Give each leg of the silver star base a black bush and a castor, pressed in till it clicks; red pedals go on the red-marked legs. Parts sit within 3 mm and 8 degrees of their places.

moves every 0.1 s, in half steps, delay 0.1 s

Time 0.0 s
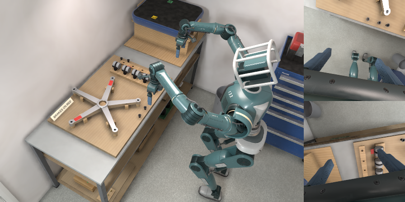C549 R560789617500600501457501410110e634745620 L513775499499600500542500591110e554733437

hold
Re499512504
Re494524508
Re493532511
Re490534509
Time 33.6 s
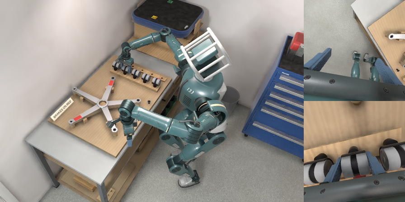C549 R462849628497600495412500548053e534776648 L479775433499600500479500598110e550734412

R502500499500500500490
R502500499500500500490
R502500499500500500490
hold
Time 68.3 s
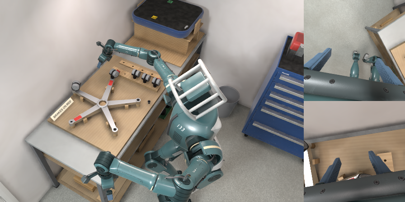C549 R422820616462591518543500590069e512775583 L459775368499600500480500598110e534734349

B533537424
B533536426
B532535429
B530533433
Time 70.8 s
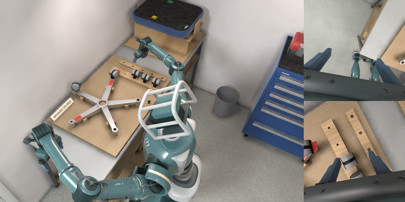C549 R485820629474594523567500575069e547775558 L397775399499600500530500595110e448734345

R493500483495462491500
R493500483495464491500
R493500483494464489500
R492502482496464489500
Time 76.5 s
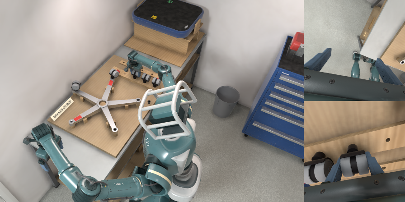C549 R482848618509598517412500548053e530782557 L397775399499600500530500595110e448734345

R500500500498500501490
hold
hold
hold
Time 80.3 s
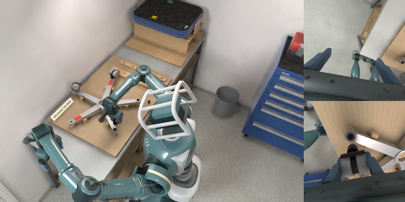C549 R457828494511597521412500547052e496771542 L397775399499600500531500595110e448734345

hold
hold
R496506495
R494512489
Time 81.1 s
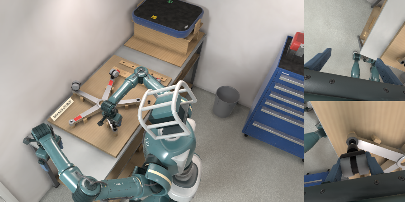C549 R456832491512597521412501547052e493773540 L397775399499600500530500595110e448734345

R500520500
R500514500
R500506500
R500502500
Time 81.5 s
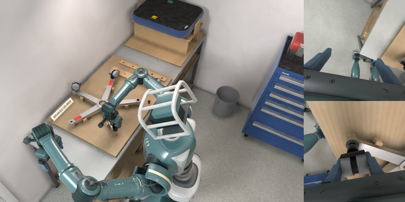C549 R456836491512597521412500547052e493775540 L397775399499600500530500595110e448734345

hold
hold
R500506500501500502500
R500514500
R503518501499500504500
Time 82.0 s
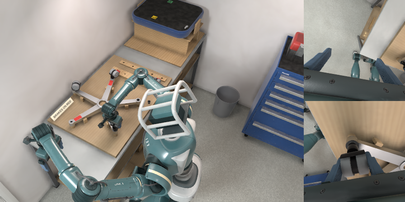C549 R456837491511597521412500547052e493775540 L397775399499600500530500595110e448734345

R503520501497500505500
R503520503497500505500
R501526504496500501500
R502528506494500496500
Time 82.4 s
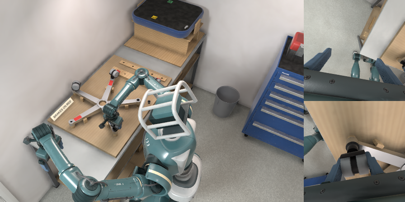C549 R456839491508598520412498547052e494777541 L397775399499600500531500595110e448734345

R500534506493500492500
R502534506493500492500
R502534506
hold
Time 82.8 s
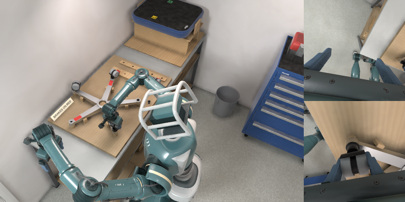C549 R456839491510598520412500547052e494777541 L397775398499600500530500595110e448734345

hold
R502526506496500495500
R501516504499500496500
R501508502501500497500
R500498500503500497500
R500494500
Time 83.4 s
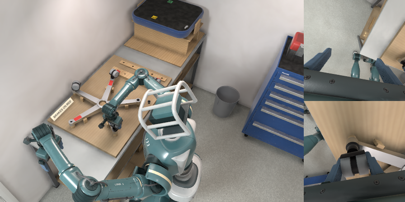C549 R456839491511598520412500547052e494777541 L397775399499600500530500595110e448734345

R501490502
R501488502
hold
R500492500506500498500
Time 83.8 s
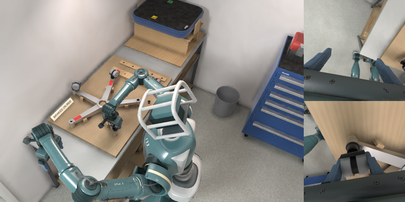C549 R456838491511598519412501547052e494777541 L397775399499600500530500595110e448734345

hold
hold
R500498500
R500500500
R500502500
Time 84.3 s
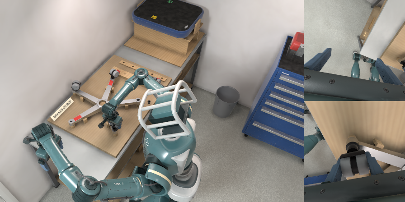C549 R456838491511597520412500547052e494777540 L397775399499600500531500595110e448734345

R500500500504500499517
hold
hold
hold
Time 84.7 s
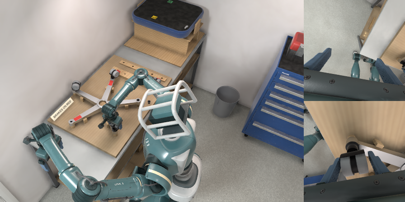C549 R455838491511597521412500547069e493777540 L397775399499600500531500595110e448734345

R502500499
R502486499
R500472500
R500456500
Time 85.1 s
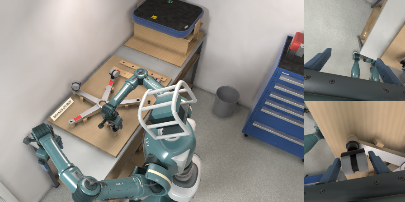C549 R456836491511597521412500547069e493776540 L397775399499600500530500595110e448734345

R503450501
R503450503498500501500
R507458508496500501475
R515468520492500502500
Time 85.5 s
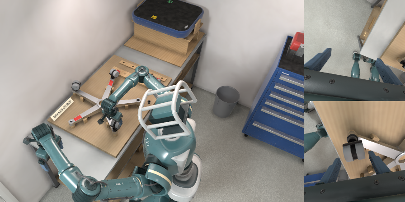C549 R456827492511597521412500547068e494772541 L397775399499600500530500595110e448734345

R529476537490500503500e553486535
R543484553489500506500
R552492563486500509500
R559498571484500509500
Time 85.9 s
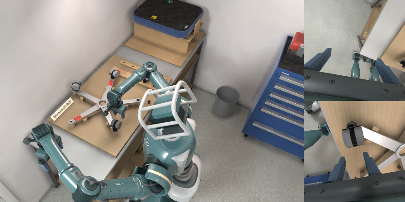C549 R463822500507599513412500547044e505769548 L397775399499600500531500595110e448734345

R561500577483500507500
R563500578483500507500
R563500578482500510500
R563500578482500510500
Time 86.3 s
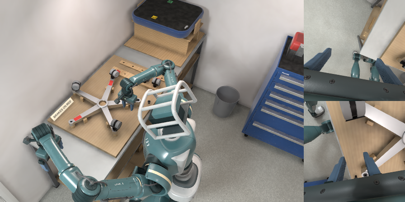C549 R476822516501600501412500547044e533773557 L397775399499600500530500595110e448734345

R563500578483500507500
R563500578483500507500
R563498578482500510500
R563500578482500510500
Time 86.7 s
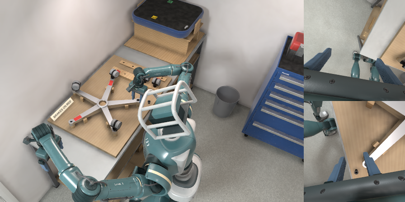C549 R489822532494599488412500547044e562775556 L397775399500600500530500595110e448734345

R562502575484500509500e581512465 Le500500500
R556512568485500507500
R549526560485500507500
R539546548487500506500
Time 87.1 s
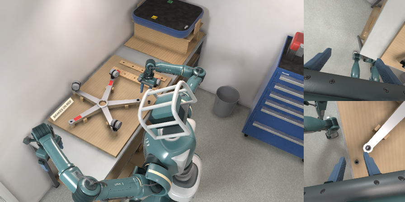C549 R501823548487596476412500547044e581777548 L397775399499600500530500595110e448734345

R529558537488500508500
R518562524489500506500
R511560513489500506500
R504552507491500505500
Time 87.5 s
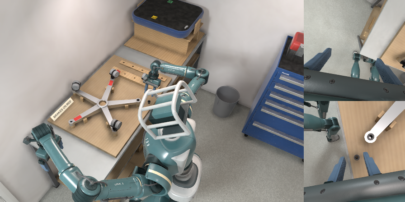C549 R507835554483593467412500547044e586777545 L397775399499600500530500595110e448734345

R501542504493500504500e494508502
R500528500
R499518498498500501500
hold
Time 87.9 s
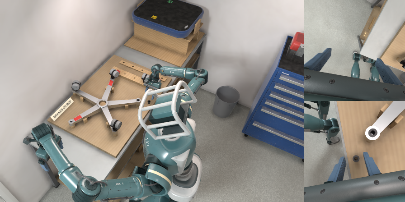C549 R508843555481591463412500547044e585778545 L397775399499600500531500595110e448734345

R500504500
hold
hold
R500510500
R502522499
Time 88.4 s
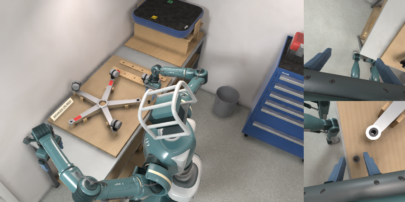C549 R508844555481591463412500547044e585778546 L397775399499600500530500595110e448734345

R502532499
R500534500501500502500
R500530500
R500524500
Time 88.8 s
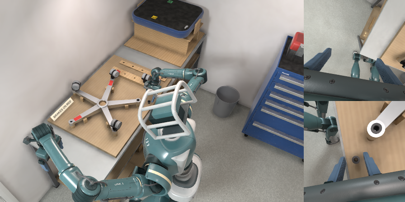C549 R508851555480591463412500547044e584777546 L397775399499600500531500595110e448734345

R500516500
R500510500
R500506500
hold
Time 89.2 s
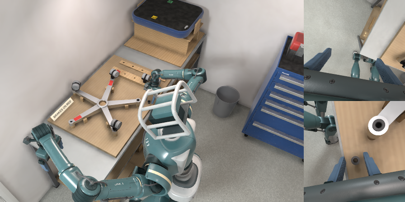C549 R508854555480591463412500547044e583777547 L397775399499600500531500595110e448734345

hold
R500500500500500500460
R500500500500500500460
R500500500500500500460
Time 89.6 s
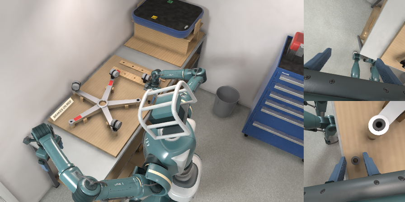C549 R508854555480591463412500547037e583777547 L397775399499600500530500595110e448734345

R500498500500500500467
hold
R500500500
hold
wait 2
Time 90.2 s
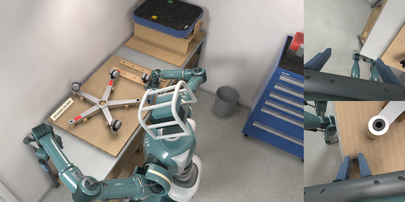C549 R508854555480591463412500547020e583777547 L397775399499600500530500595110e448734345

R500486500
R498468501500502500500
R496450499500506500500
R490438495498510501500e512504492
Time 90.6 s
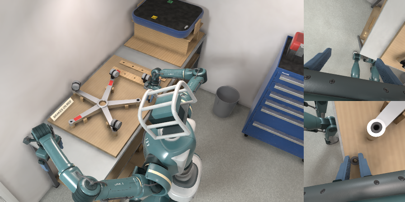C549 R508850555480591463412500548020e584777546 L397775399499600500530500595110e448734345

R475434489498512501500e505506496
R458436482500512500500e493506504
R439450474499514498500
R424466466499516498500
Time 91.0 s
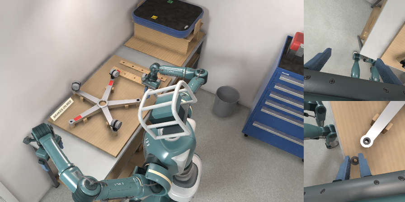C549 R501836552476591465417499555020e585778546 L397775399499600500531500595110e448734345

R412484461500516500500
R402494458501516502500
R400500457498518501500
R400500457500518500500
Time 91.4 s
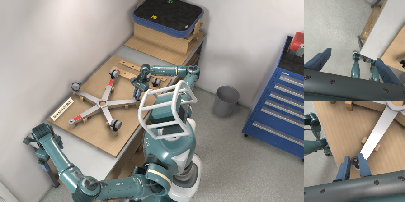C549 R482833544473591468424500565020e573777552 L397775399499600500530500595110e448734345

R402500456500518500500
R402500456501518502500
R400500457501518502500
R400500457500518500500
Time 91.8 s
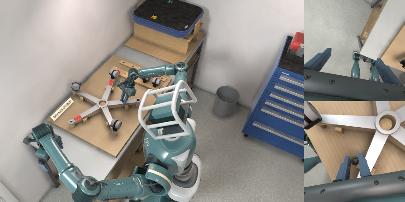C549 R461833535469591472433500574020e555776557 L397775399499600500530500595110e448734345

R400498457500518500500
R402498456501518502500e401492494 Le501500502
R402498456501516502500e401492488
R402500458500516500500e401490480
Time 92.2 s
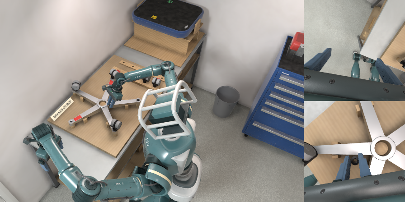C549 R440833525466591476443500582020e534775557 L397775399499600500531500595110e448734345

R402500458498518501500
R402500458500518500500
R402500456501518502500
R402500456501518502500
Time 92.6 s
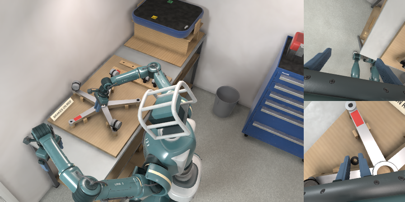C549 R419833516463591480453501588020e513774552 L397775399499600500530500595110e448734345

R407500461500516500500
R415500465500514500500
R427500469501514502500
R439500474501512502500
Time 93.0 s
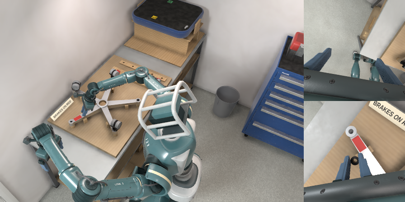C549 R400833508461591484464501593020e494774541 L397775399499600500530500595110e448734345

R449500479500508500500
R458500482500506500500
R471500488501506502500
R483500493
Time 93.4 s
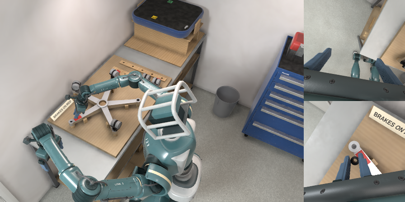C549 R390833504460591487470500595020e485775531 L397775399499600500531500595110e448734345

R493500498500502500500
R497498499
hold
hold
